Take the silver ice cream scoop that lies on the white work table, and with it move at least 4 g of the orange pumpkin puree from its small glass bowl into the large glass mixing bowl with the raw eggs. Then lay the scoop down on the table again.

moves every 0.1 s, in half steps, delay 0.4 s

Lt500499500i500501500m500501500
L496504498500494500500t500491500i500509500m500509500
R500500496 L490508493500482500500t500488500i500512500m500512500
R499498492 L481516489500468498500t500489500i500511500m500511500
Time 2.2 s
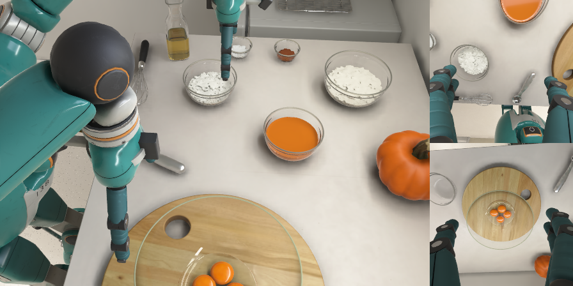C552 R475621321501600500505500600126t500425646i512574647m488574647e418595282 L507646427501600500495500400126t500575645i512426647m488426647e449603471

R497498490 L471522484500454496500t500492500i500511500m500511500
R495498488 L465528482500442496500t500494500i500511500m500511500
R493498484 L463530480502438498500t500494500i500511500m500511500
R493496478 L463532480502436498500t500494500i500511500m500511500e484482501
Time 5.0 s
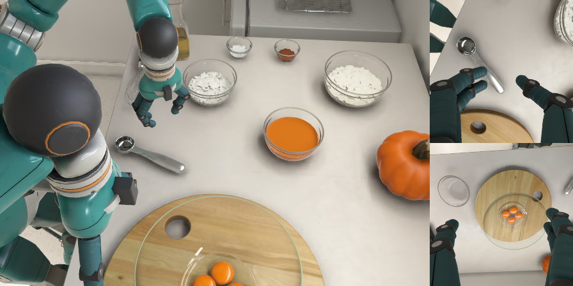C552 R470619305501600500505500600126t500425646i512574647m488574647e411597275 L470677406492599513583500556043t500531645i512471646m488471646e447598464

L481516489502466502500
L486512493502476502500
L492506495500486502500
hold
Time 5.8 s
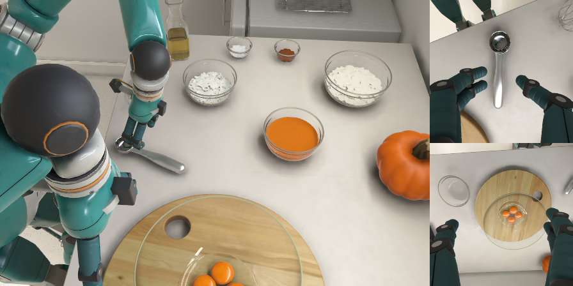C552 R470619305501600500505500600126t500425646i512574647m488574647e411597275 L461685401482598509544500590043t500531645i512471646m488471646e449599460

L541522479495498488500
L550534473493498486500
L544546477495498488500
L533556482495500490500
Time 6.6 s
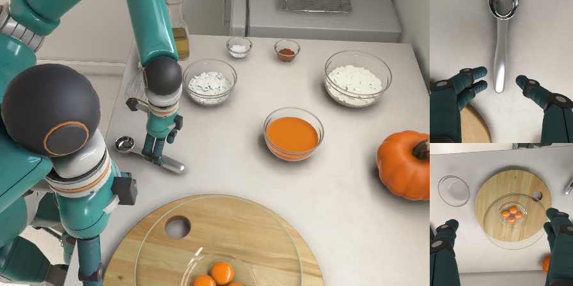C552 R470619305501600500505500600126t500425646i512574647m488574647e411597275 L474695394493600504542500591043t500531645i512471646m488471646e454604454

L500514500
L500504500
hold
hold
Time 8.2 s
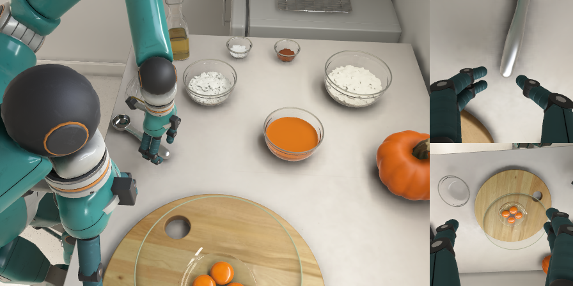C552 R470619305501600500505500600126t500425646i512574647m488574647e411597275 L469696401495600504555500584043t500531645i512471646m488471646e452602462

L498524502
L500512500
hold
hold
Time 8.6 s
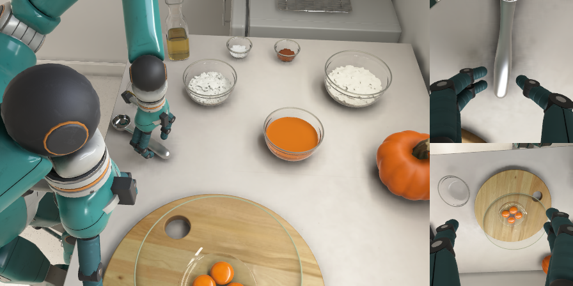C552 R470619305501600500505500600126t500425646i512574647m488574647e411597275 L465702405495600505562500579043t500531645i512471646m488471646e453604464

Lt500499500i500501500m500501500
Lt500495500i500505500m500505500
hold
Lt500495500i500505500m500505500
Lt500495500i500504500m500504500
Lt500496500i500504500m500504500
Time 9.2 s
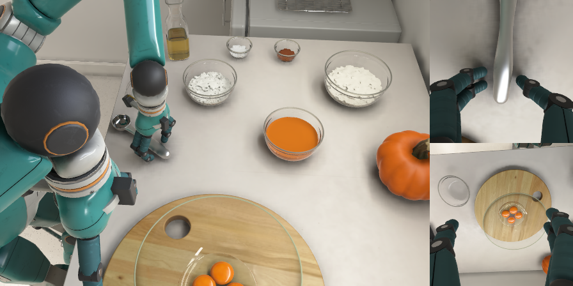C552 R470619305501600500505500600126t500425646i512574647m488574647e411597275 L465704405495600505562500579042t500530645i512471646m488471646e453605464

Lt500496500i500504500m500504500
Lt500496500i500504500m500504500
Lt500496500i500504500m500504500
Lt500498500i500501500m500501500
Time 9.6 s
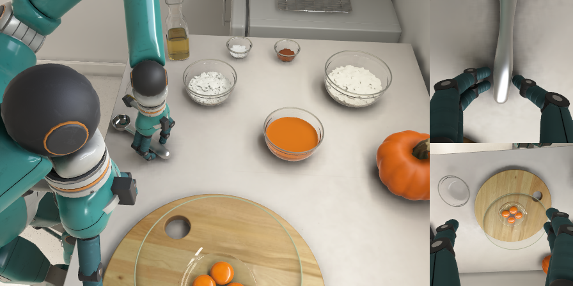C552 R470619305501600500505500600126t500425646i512574647m488574647e411597275 L465704405495600505562500579029t500524645i512477646m488477646e453605464

Lt500488495i500509497m500509497
Lt500477489i500517493m500517493
Lt500473486i500521491m500521491
L500502500t500474487
Li500522491m500522491
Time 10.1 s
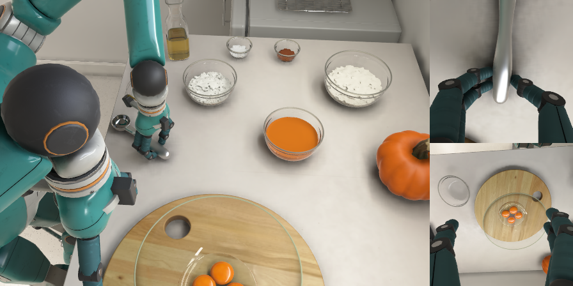C552 R470619305501600500505500600126t500425646i512574647m488574647e411597275 L465703405495600505562500579024t500521646i512480647m488480647e453605464

hold
hold
hold
L500478500
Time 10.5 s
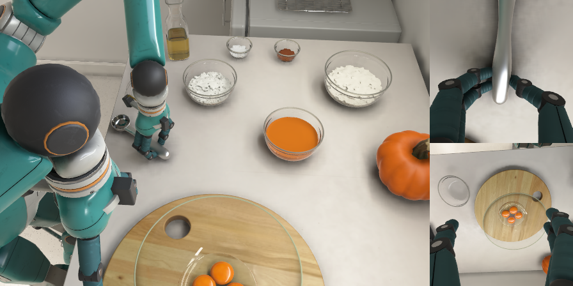C552 R470619305501600500505500600126t500425646i512574647m488574647e411597275 L465704405495600505562500579021t500519644i512481646m488481646e453605464

L500452500e479476511
L500428500e471468516
L500416498500504500500e471470518
L506424494500524500500e479480513
L513446491500544500500
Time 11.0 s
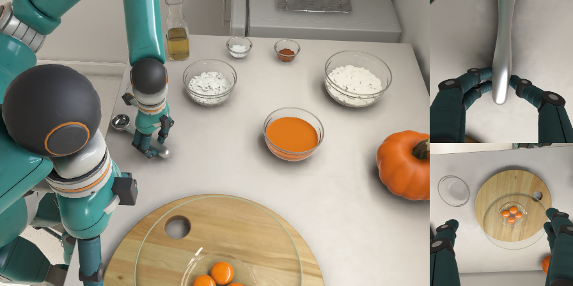C552 R470619305501600500505500600126t500425646i512574647m488574647e411597275 L465697405495600505561500579021t500519644i512481646m488481646e451603465

L517472489500554502500
L517490489500556500500
L515500487500556500500
L515500485500558500500
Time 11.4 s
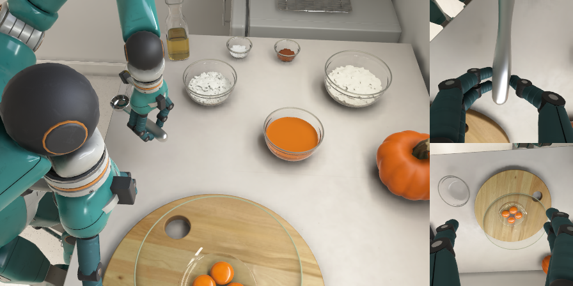C552 R470619305501600500505500600126t500425646i512574647m488574647e411597275 L467683404496600505574499567021t500519644i512481646m488481646e447599468

L515502487500558500500
L515500489500556500500e511510491
L517500489500556500500e509508491
L517500489500556500500
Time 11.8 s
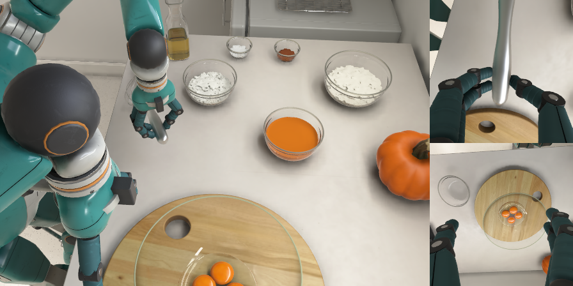C552 R470619305501600500505500600126t500425646i512574647m488574647e411597275 L470682401498600506596500530021t500519644i512481646m488481646e450602466

L515500489500558500500
L515498489500558500500
L515500489500556500500
L515502489500556500500
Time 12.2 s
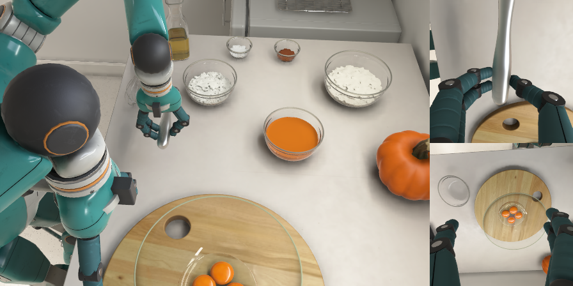C552 R470619305501600500505500600126t500425646i512574647m488574647e411597275 L474682399501600506599500487021t500519644i512481646m488481646e453605465

L517512489500556498500
L515526489500554500500e514520493
L510552493500540500500e517524491
L506570496500522498500
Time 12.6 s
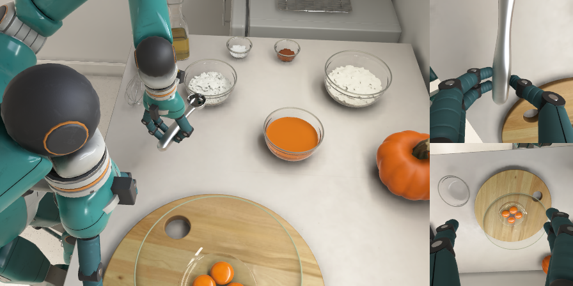C552 R470619305501600500505500600126t500425646i512574647m488574647e411597275 L477682397504600505584500446021t500519644i512481646m488481646e455609464

L500570498500510500500
L500554500500502500500
L500540500
L500530500
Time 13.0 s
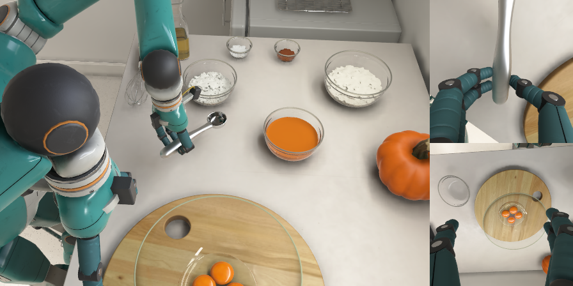C552 R470619305501600500505500600126t500425646i512574647m488574647e411597275 L480693395505600504565499424021t500519644i512481646m488481646e459614462

L500516500
L500504500
hold
hold
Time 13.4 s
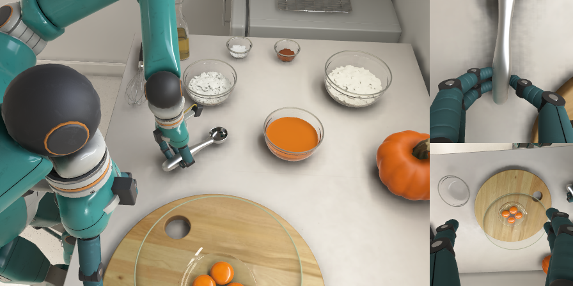C552 R470619305501600500505500600126t500425646i512574647m488574647e411597275 L480703395505600504564500423021t500519644i512481646m488481646e462619461

Lt500487495i500512496m500511496
Lt500499500i500501500m500501500
Lt500501500i500499500m500499500
Lt500502500i500497500m500497500
Lt500503500i500496500m500496500
Lt500508500i500492500m500492500
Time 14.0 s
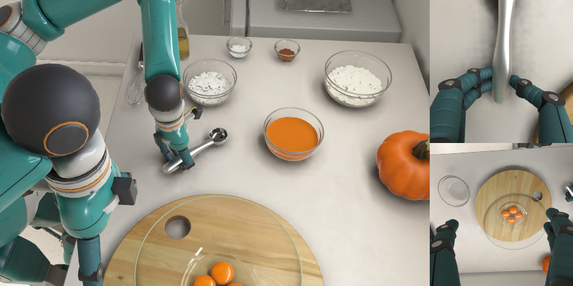C552 R470619305501600500505500600126t500425646i512574647m488574647e411597275 L480703395506600504564499423022t500520645i512481646m488481646e462619461

hold
Li500495500
Lt500503500
Lm500499500
Li500499500
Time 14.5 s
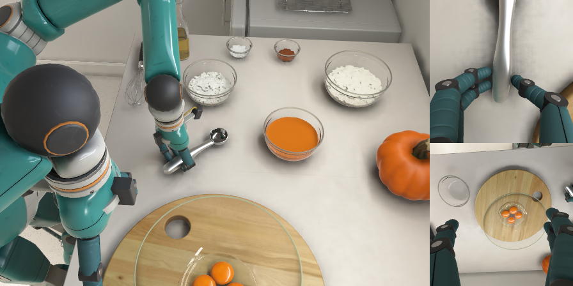C552 R470619305501600500505500600126t500425646i512574647m488574647e411597275 L480703395506600504564499423035t500526645i512474647m488474646e462619461

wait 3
L500478500
L502454500502500498500
L512442499513500489500
L522444499525502480500
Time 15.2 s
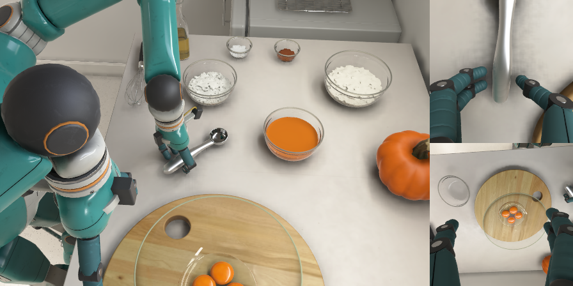C552 R470619305501600500505500600126t500425646i512574647m488574647e411597275 L480703395505600504564500423043t500530645i512471647m488471646e462619461

L526460498538502468500e485454423
L526480498545502461500e482458403
L516494499547504459500
L502502500545504457500
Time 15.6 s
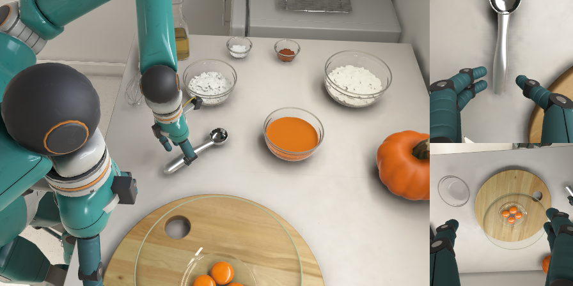C552 R470619305501600500505500600126t500425646i512574647m488574647e411597275 L482692395514598513563502423043t500530645i512471647m488471646e459613457

L492506501545506457500
L488508501543506459500
L484510501538506462500
L480512501532506468500
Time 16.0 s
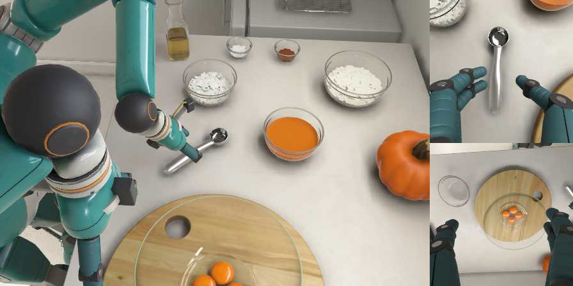C552 R470619305501600500505500600126t500425646i512574647m488574647e411597275 L486690396545576546563509423043t500530645i512471647m488471646e456606435

L482510501521506477500
L488508501513504487500
L494504502506500492500
hold
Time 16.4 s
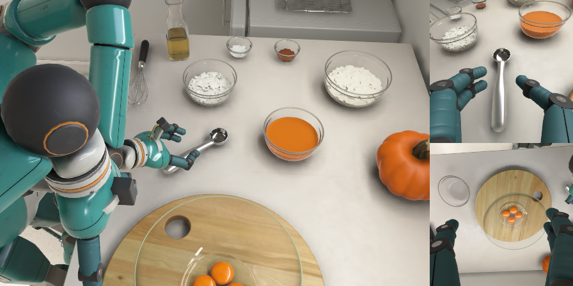C552 R470619305501600500505500600126t500425646i512574647m488574647e411597275 L483691396564547561563513423043t500530645i512471647m488471646e451609414

hold
L498518498500502502500
L498536496
L498542496500502500500
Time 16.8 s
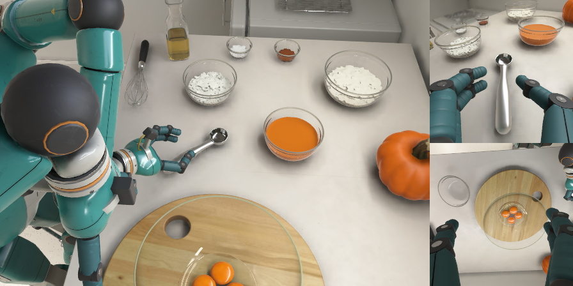C552 R470619305501600500505500600126t500425646i512574647m488574647e411597275 L482692396567541562563513423043t500530645i512471647m488471646e449611409

L500538496500502500500
L500532498
L498524500
L498514500
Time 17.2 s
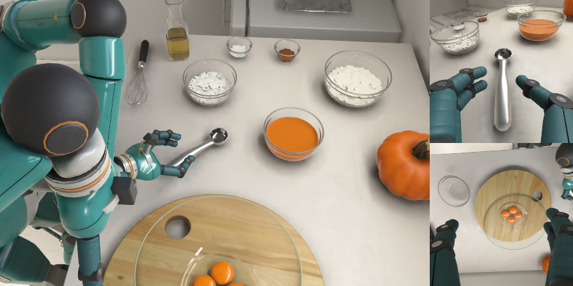C552 R470619305501600500505500600126t500425646i512574647m488574647e411597275 L482698396568541561562514423043t500530645i512471647m488471646e450616406

hold
hold
hold
Lt500496500i500505500m500505500
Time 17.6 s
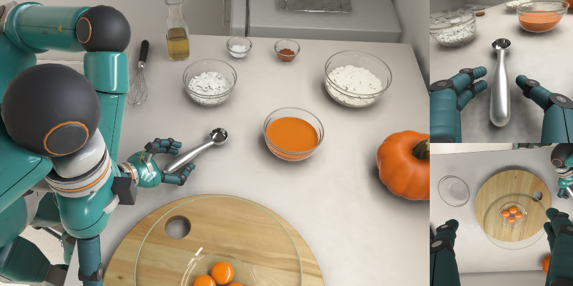C552 R470619305501600500505500600126t500425646i512574647m488574647e411597275 L482703396568541561561514422043t500530645i512471647m488471646e451620404

hold
L502500500t500496500i500505500m500505500
Lt500496500i500505500m500505500
Lt500496500i500505500m500505500
Lt500496500i500505500m500505500
Lt500496500i500505500m500505500
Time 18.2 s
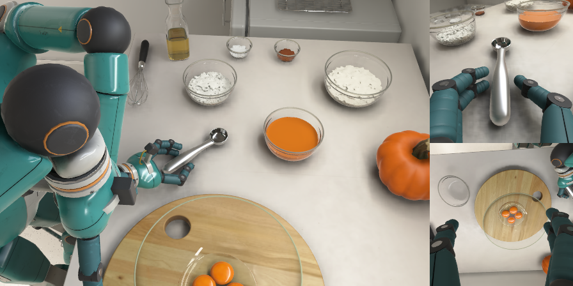C552 R470619305501600500505500600126t500425646i512574647m488574647e411597275 L482703396568541561561514422034t500526645i512476647m488476646e451620405

Lt500496500i500505500m500505500
Lt500499501i500505500m500501500
Lt500502500i500505500
Li500505500
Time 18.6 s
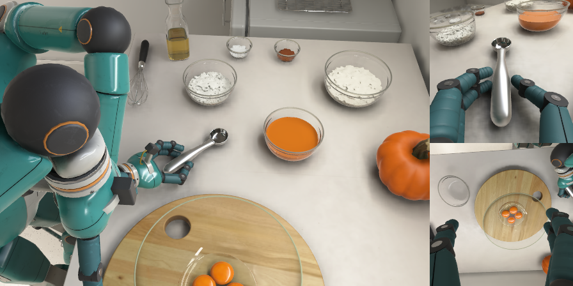C552 R470619305501600500505500600126t500425646i512574647m488574647e411597275 L482703396568541561561514422024t500522645i512481647m488481647e451620405

Lt500501500i500505500
Li500505500
Li500505500
Li500505500
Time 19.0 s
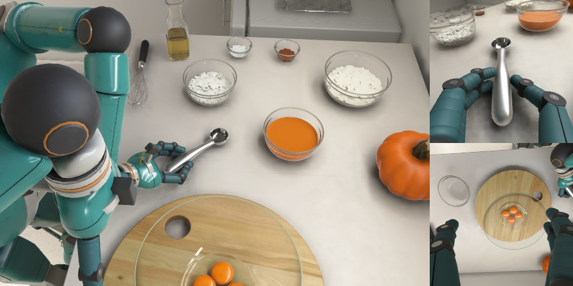C552 R470619305501600500505500600126t500425646i512574647m488574647e411597275 L482703396568541561561514422022t500523645i512487647m488481647e451620405

Lt500499500i500501500
Lt500491497i500506497m500507498
Lt500484494i500510494m500511496
Lt500483494i500513494m500512496
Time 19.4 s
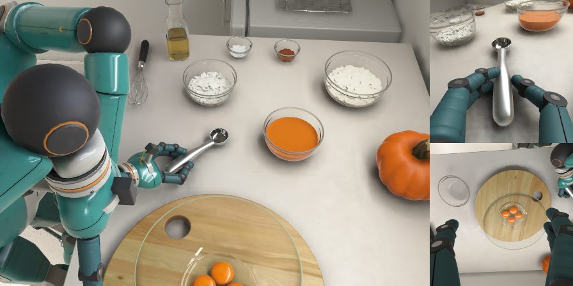C552 R470619305501600500505500600126t500425646i512574647m488574647e411597275 L482703396568541561561514422020t500524646i512491647m488481647e451620405

Lt500483493i500513494m500514495
Lt500482493i500513494m500515494
Lt500480491i500515493m500517493
L498504500t500477490i500517492m500519492
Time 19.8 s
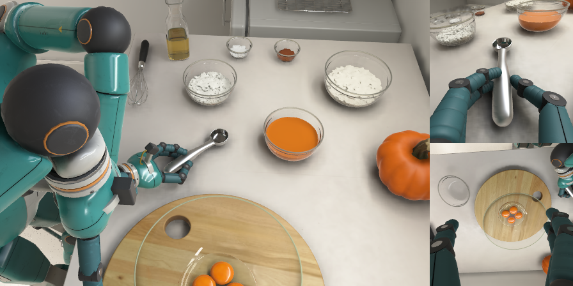C552 R470619305501600500505500600126t500425646i512574647m488574647e411597275 L482703396568541561561514422015t500520645i512493646m488483646e451620405

Lt500475488i500519491m500522491
hold
hold
L500486498i500517491m500521490
L500466498
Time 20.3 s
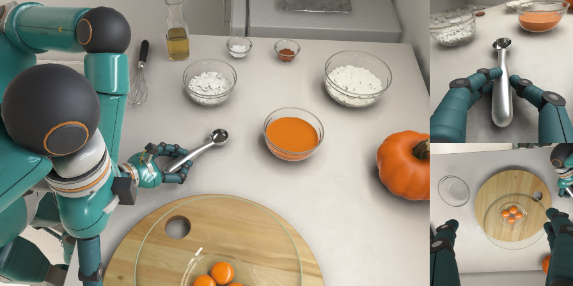C552 R470619305501600500505500600126t500425646i512574647m488574647e411597275 L482703396568540561562513422014t500520645i512494646m488483646e451620404

L500446500t500478490i500514493m500520491e485452517
L502436500502500500500t500485494i500502499m500519492
L514430499512500501500t500491497i500497502m500519493
L530434500520502501500t500490496i500498501m500520492
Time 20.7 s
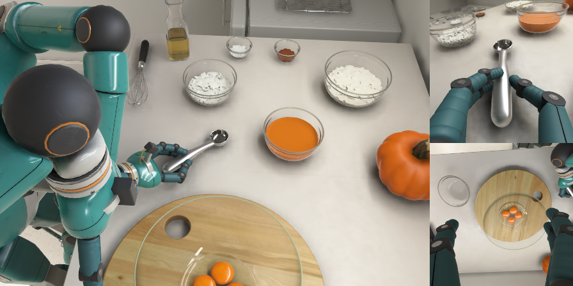C552 R470619305501600500505500600126t500425646i512574647m488574647e411597275 L482700395568541561561514422010t500518644i512500643m488482646e451617406

L550442497524502502500t500486494i500503498m500523491
L566450498524502504500t500483492i500504497m500524490
L572454503509506513500t500481491i500505497m500526489
L572458507493510522500t500480490i500505497m500527488
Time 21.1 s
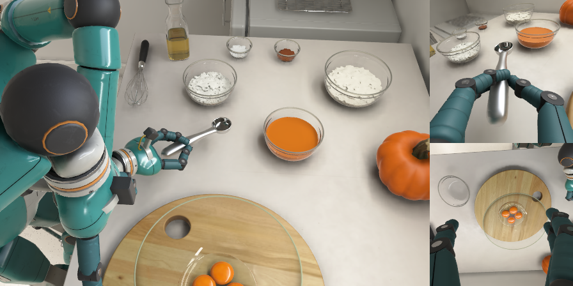C552 R470619305501600500505500600126t500425646i512574647m488574647e411597275 L485685395568537563561520423008t500517644i512504641m488480647e447609409

L567458512484510525500t500479490i500505498m500529488
L561460512482510527500
L559460510482510527500
L563460512482510527500
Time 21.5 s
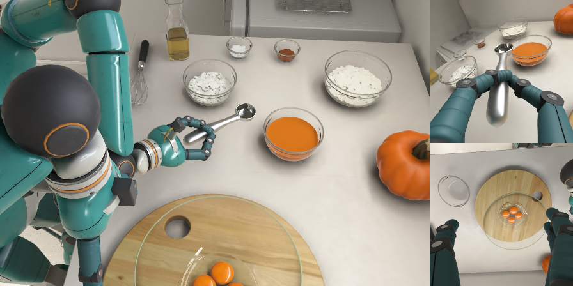C552 R470619305501600500505500600126t500425646i512574647m488574647e411597275 L502674396567542562554531421005t500516644i512508639m488480647e449605416

L565460512484510527500
L561464512484508527500
L553468511486506525500i500504498m500530487
L544474509489506519500
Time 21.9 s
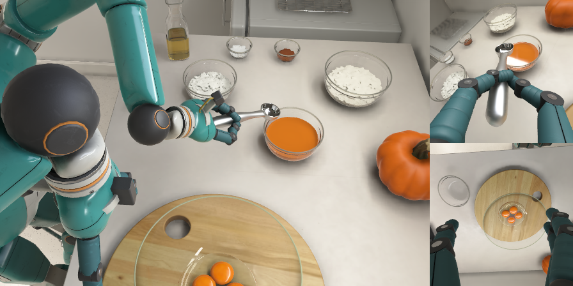C552 R470619305501600500505500600126t500425646i512574647m488574647e411597275 L514666398561560552543530415005t500516644i512508639m488480647e452602431

L530482506493504514500
L518490503495502508500
L508496501498502504500
hold
